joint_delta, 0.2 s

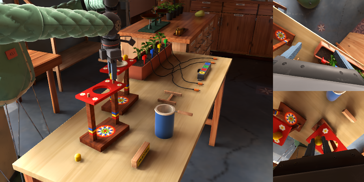R joints 125 47 -118 118 -70 78 33, 670 -191 263, 0 1 -100, 50 -87 0, 23. L joints 98 68 -81 128 102 -101 61, 578 324 281, 0 0 -100, 0 100 0, 110. Torso joints 605. Base. Camera 871 -1168 697, -9 88 -46, 99 10 -1

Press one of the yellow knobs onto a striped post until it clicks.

R498501499500497499499477 B500500500
